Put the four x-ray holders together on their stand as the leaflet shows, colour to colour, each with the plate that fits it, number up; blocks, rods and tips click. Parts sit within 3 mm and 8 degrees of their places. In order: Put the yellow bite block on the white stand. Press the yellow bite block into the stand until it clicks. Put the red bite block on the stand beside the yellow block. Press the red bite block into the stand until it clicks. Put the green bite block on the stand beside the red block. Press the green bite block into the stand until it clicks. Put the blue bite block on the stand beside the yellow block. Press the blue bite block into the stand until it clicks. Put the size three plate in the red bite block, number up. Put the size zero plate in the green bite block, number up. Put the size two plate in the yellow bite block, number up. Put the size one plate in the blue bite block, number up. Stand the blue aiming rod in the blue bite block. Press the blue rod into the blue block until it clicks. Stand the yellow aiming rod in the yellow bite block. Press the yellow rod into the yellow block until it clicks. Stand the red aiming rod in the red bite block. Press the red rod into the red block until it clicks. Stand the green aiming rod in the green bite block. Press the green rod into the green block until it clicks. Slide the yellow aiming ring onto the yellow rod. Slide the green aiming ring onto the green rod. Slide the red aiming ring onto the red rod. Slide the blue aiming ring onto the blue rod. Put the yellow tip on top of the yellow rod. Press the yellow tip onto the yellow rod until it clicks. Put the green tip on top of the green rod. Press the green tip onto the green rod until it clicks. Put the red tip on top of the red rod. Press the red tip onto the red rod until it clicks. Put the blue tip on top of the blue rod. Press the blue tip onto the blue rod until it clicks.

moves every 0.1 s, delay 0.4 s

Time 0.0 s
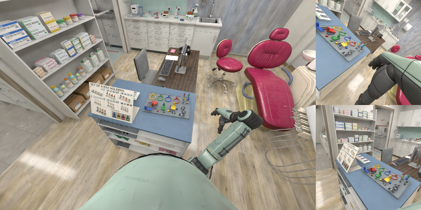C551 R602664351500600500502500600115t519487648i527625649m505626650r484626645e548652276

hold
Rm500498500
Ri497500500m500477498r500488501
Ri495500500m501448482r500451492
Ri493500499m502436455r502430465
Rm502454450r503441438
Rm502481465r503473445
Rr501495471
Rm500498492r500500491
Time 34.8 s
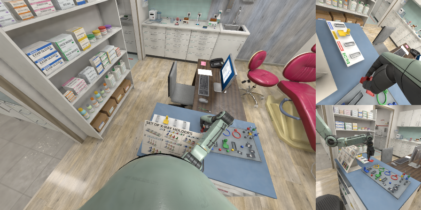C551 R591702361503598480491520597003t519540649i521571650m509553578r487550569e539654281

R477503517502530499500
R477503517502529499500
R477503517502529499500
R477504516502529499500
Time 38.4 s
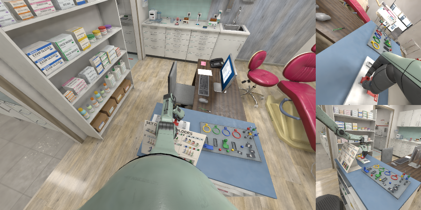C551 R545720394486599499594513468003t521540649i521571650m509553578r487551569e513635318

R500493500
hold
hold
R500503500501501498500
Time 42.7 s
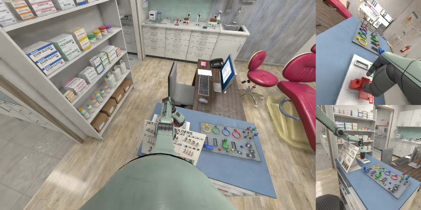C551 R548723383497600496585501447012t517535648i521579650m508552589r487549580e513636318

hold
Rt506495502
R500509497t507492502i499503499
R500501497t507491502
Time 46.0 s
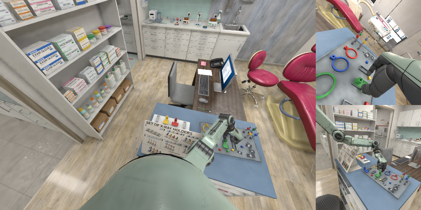C551 R643714342498599489597500475018t520530649i520582650m508552589r487549580e554640293

R501513505
R500515502
R500513501
R500510500
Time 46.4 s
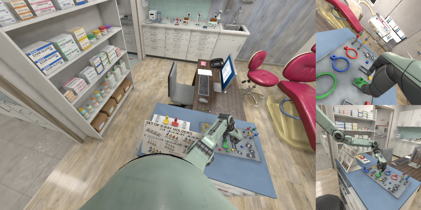C551 R643716344498599490597499476018t520530649i520582650m508552589r487549580e554639294

R499506500
hold
hold
hold
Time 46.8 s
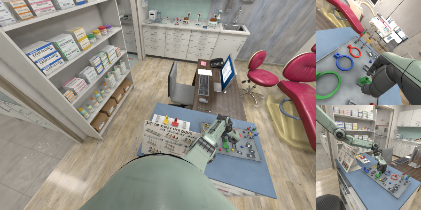C551 R643722345499599490597499476018t520530649i520582650m508552589r487549580e556636296

Rt499502500i500498500
Rt500505500i501495500
Rt500505500i501494500
R500500500t500505500i501494500
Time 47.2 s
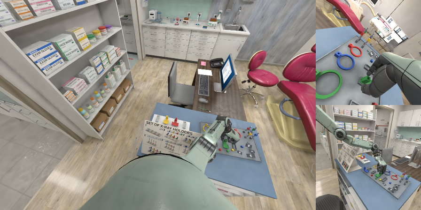C551 R643723345499599490597499476018t520530649i520582650m508552589r487549580e556636296

Rt500505500i500495500
Rt500505500i500495500
Rt500505500i501495500
Rt500505500i501494500
Rt500501500i500499500
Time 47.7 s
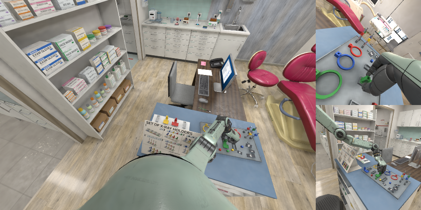C551 R643723345499599490597499476009t520536649i521575650m508552589r487549580e556636296

Rt500504498i500495498m500500499r500500499
R500499500t500507497i501493497m500500496r500500496
R500491500
R497483501i501493498m500500496r500500496
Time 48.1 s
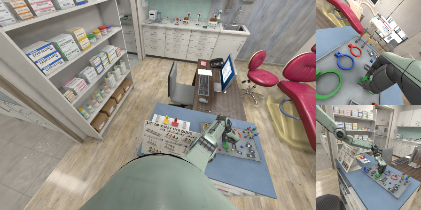C551 R643723345499599490597499476003t520540649i522572651m508552589r487549580e556636296

R486480507t501507499m500500496r500500497
R474480514m500500496r500500497
R464482521500501500500m500500496r500501497
R457485525
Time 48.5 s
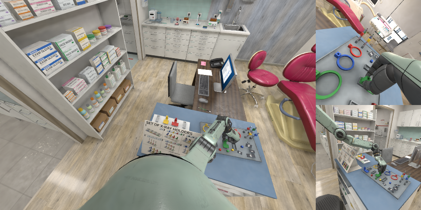C551 R643720345499599490597499476002t519540648i521571650m508552586r487549576e554639295

R455489526499501500500m500500497r500501497
R454492526499502500500
R454492527
R453494527499501501500
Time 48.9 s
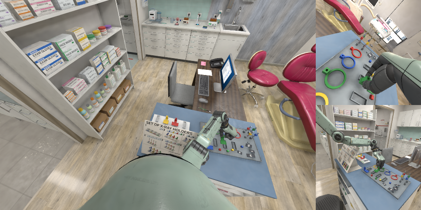C551 R631712352499600491597498476002t520540649i521571650m508553581r487549572e545644295

R453495527499502501500
R453497527
R454499526500501500500
R454499526500501500500m500501499r500501499
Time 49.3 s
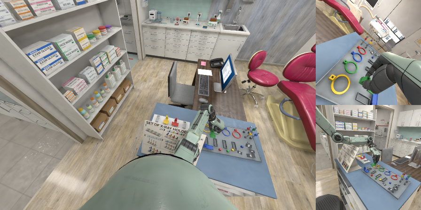C551 R611708363500600490596498474002t520540649i521571650m508553579r487550570e535646299

R454501527
R454505527500502501500
R457510525
R462514522500501500500
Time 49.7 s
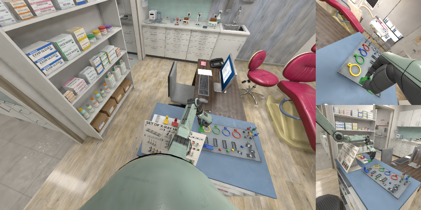C551 R590707374500599490596497472002t520540649i521571650m508553579r487550570e527644305

R475517514
R489517506
R497510502500500501500
R500503500
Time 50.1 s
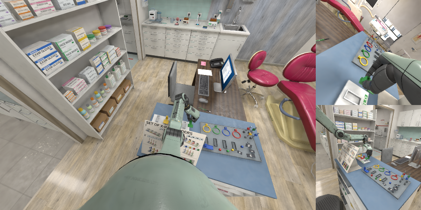C551 R571710385500599490595497470003t520540649i521571650m508554578r487551569e520637315

R500500500
hold
hold
R500502501499501502500
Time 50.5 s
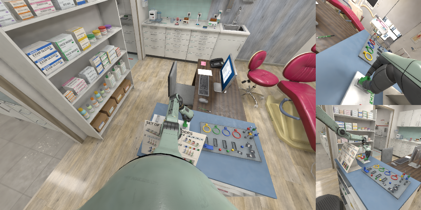C551 R566715388500599489595497469003t520540649i521571650m508554578r487551569e519634318

R501504501499502503500
R501503501499502502500
R500503500
R499503500
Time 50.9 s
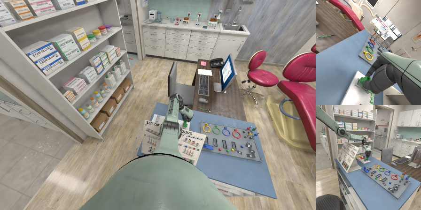C551 R566716388499599489595497469003t520540649i521571650m508554578r487551569e520633319

R499505500
R500505501
R500505500
R500505500
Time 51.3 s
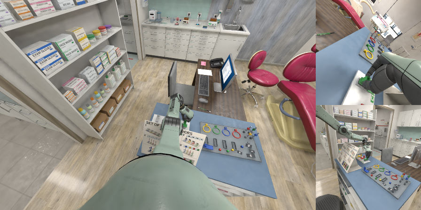C551 R566717388496599488594499467003t520540649i521571650m508554578r487551569e521629322

R500503500
R500501500
hold
hold
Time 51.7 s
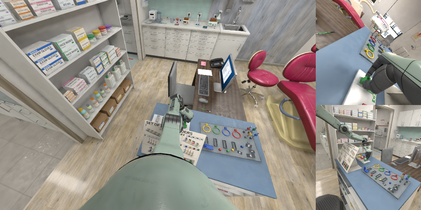C551 R565720388497599488594499467003t520540649i521571650m508554578r487551569e521626325

Rt501504499i501497499
Rt499500500i500499500
Rt500499500i500501500
Rt500499500
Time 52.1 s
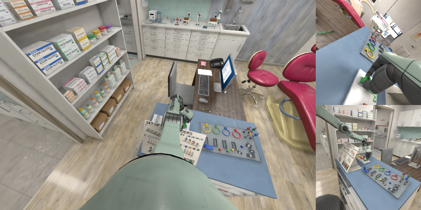C551 R566720388497599488594499467003t520540649i521571650m508554578r487551569e521625325

Rt500499500i500501500
Rt500499500
Rt500495500i499505500m500500501r500500501
Rt500494500i499507500m500499506r500498505
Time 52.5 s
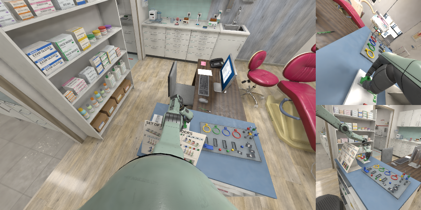C551 R566720388497599488594499467005t519539649i521572650m508554578r487551569e521625325

R500500500t500496500i499505500m500500505r500499506
Rm500501505r500499507
Rm500501504r500499506
Rm500500503
Rm500500503
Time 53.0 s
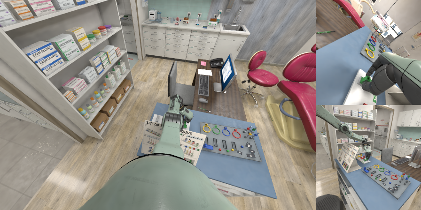C551 R566720388497599488594499467012t519534649i521578650m508553582r487550572e521625325

Rr500500501
R500500496501502500500m500500502
R500500489502506500500
R500501482503511499500m499499502
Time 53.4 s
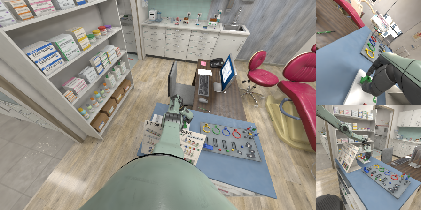C551 R566720388497599488594499467014t519533649i520579650m508553586r487548579e521625325

R502501478503515499500
R505502478503515499500
R508504481503512499500
R506507487501507499500
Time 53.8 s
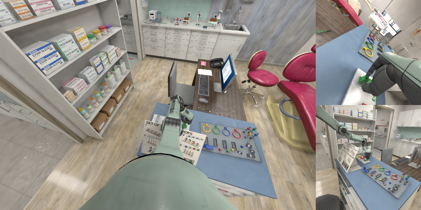C551 R566720384496600491591500459014t519533649i520579650m508553589r487548579e521633319

R502508494500503499500
R500507499
R499509499
R499512499
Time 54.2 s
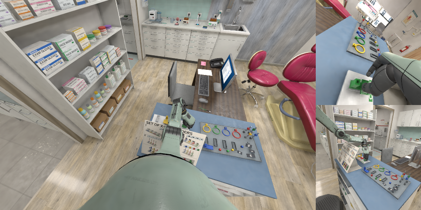C551 R568722376496600496582501443013t519533649i520579650m508553589r487548579e522639313

R499514499t502499500
R500514498
Rt504497501
Rt505497502
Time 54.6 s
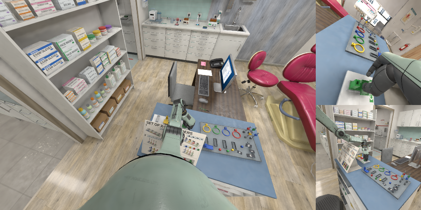C551 R569723377497600497582501442012t518535648i520579650m508553589r487548579e523638315

Rt506496502
Rt507496502
R499509496t508492502i500503500
R499501496t508491502
R502489498498498499500t507491501
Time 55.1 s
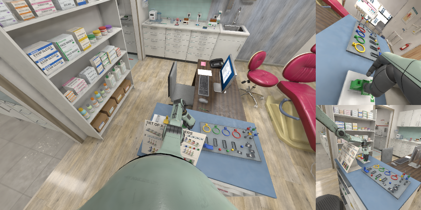C551 R569723378496600498582502443011t516535648i520579650m508553589r487548579e523637315

R508476500499494499500t504493501
R513469498500490499500t497501500
R519472494500485499500t495504499
R523476493501481499500
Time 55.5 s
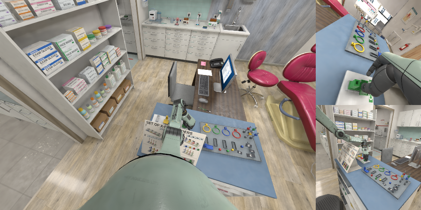C551 R568721375496600497583501444020t524528649i521581650m507553590r487548579e522640311

R525480492502478500500
R525483488502475500500
R525484485503473500500
R524485481504472501500
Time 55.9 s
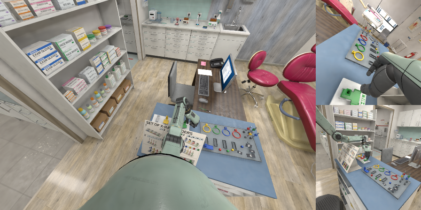C551 R576709374498600497593501462018t520530649i521581650m507553590r487548579e522648302

R524486478505470501500
R522489477505470502500
R519491477505472502500
R516494477505473502500
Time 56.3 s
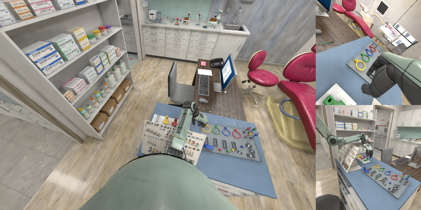C551 R587702368497600500600503501018t520530648i521581650m507553590r487548579e524656286

R513496476505473502500
R512498474505473503500
R511500473504473503500
R509503472504473503500
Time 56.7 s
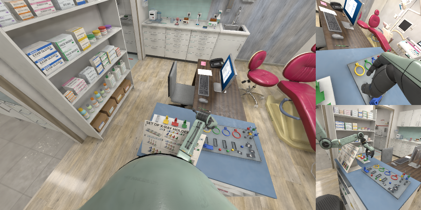C551 R595698359492600505589505544018t520530648i521581650m507553590r487548579e525661272

R507509470504473503500
R505515469504473503500
R503525472503476503500
R501534477501481502500
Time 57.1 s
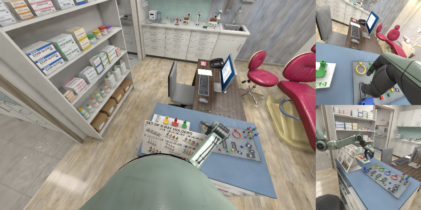C551 R600698347486599507564504577018t520530648i521581650m507553590r487548579e528662264

R500534486500488501500
R499526494
R499514499500499500500
R499505500
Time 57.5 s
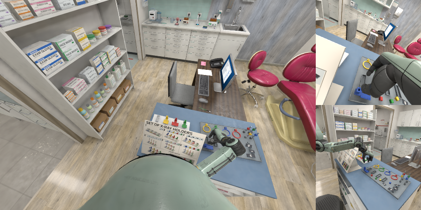C551 R601708335480598505532502595018t520530648i521581650m507553590r487548579e533662260

hold
hold
R497504501
R495509501
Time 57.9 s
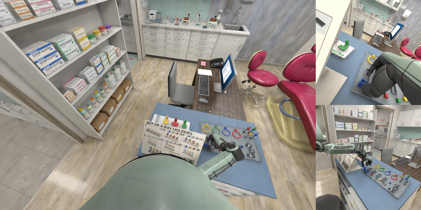C551 R601715333480598504528501596018t520530648i521581650m507553590r487548579e534662260

R495512501
R497513500
R499512500
R500510500
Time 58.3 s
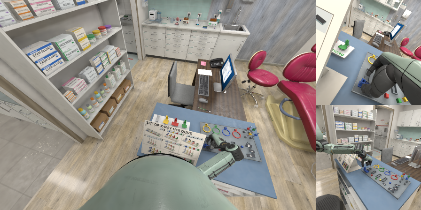C551 R600717334480598504528502596018t520530648i521581650m507553590r487548579e532662260

R501506500
hold
hold
R499500500
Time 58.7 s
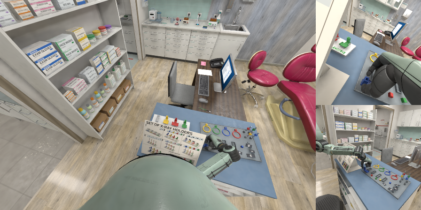C551 R600722334480598504528502596018t520530648i521581650m507553590r487548579e532662260

hold
hold
Rt500502500i500495500
Rt500504500i500494500
Ri500494500
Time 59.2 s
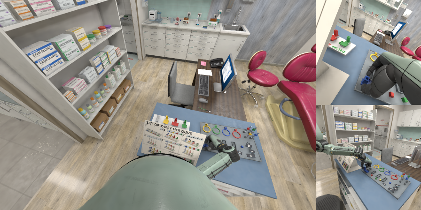C551 R600723334480598504528502596018t520530648i521581650m507553590r487548579e532662260

Rt500504500i501493500
Rt500504500i501494500
Ri501493499
Rt499504500i500493500
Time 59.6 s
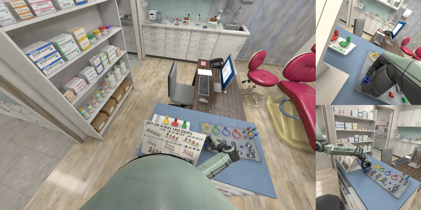C551 R600723334480598504528502596012t520533648i521576651m507553590r487548579e532662260

Rt500501500i500498500
Rt500503499i500497498m500500499
Rt500506498i501494497m501500496r500500496
R500496500
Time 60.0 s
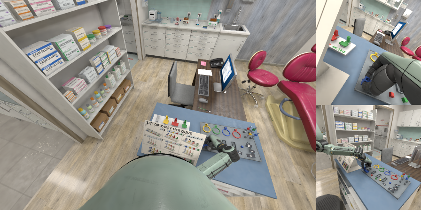C551 R600723334480598504528502596005t520537649i522569651m507553590r487548579e532662260

R500489500t500507499i501494499m500500496
R499476504500501500500t501506499i501493498m500500496r500500497
R496459511500503501500m500500496r500500497
R492452522499507501500m500500496r500500497
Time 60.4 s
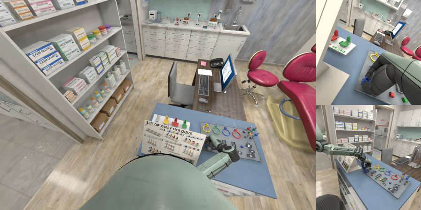C551 R600722334480598504528502596004t519538648i522568650m508553586r487549576e532662259

R486457535499512501500m500500496r500501497
R480466544499516501500
R476474548498519501500
R472482549498520501500i501494498m500501499r500501498
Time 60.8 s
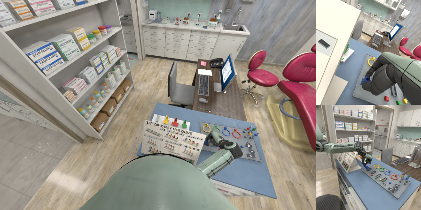C551 R598707339480598505533502594004t520538649i522568650m508553582r487549573e531662261

R468488548499521500500
R465493546499521499500
R463496543499521499500
R460499540500522499500
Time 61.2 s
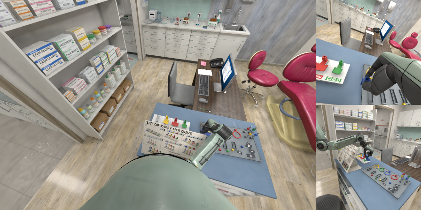C551 R587695359480598508558506581004t520538649i522568650m508553579r487550570e528662268

R458502538500522498500
R456504535500522498500
R453505533500522498500
R450507531500522498500
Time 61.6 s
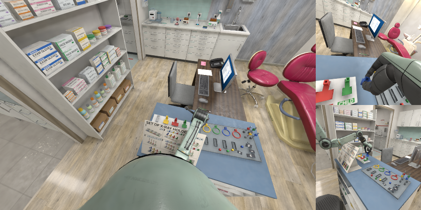C551 R571693378484598512581506558004t520538649i522568650m508554578r487550569e521661276

R448509528500522498500
R446511524501522498500
R445512520501522498500
R446513515501520499500
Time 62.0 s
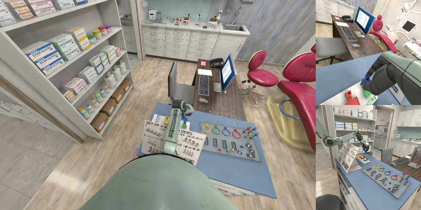C551 R551696393492598516596503528004t520538649i522568650m508554578r487550569e512657288

R448513511502518500500
R452515508502517500500
R459516505502514500500
R465518502501511500500
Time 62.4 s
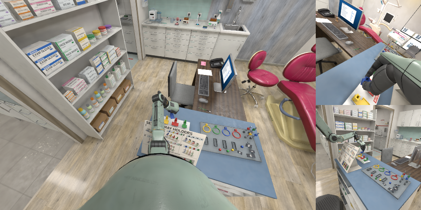C551 R527701401501598518600500495004t520538649i522568650m508554578r487550569e501649302

R471519500501509500500
R481518500501506501500
R491517500500503501500
R497510499
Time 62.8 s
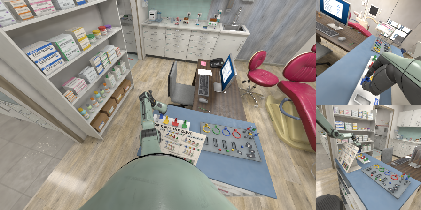C551 R509709404507598520596499474004t520538649i522568650m508554578r487550569e491639313

R499503499
R500500500
hold
R501500500500500501500
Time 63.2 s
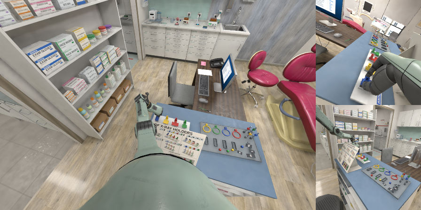C551 R503715403508598520595499468004t520538649i522568650m508554578r487550569e487633318

R502502501499499504500
R504503501498499507500
R503503501
R501503500
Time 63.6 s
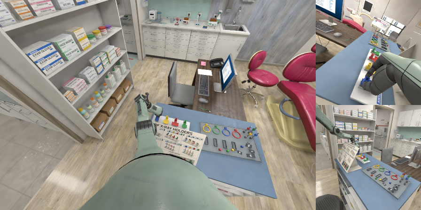C551 R503715403507598521595500468004t520538649i522568650m508554578r487550569e487633318

R499504500
R499504500
R500505500
R501505500
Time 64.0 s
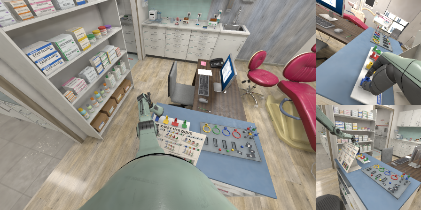C551 R504717404501598519595505468004t520538649i522568650m508554578r487550569e489634318

R501504500
R500504500
hold
hold
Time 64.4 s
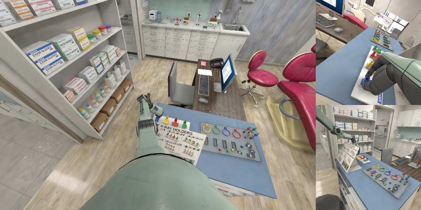C551 R504719404501598519595505469004t520538649i522568650m508554578r487550569e489632320

hold
hold
Rt501503499i501497499
Rt500499500i500501500
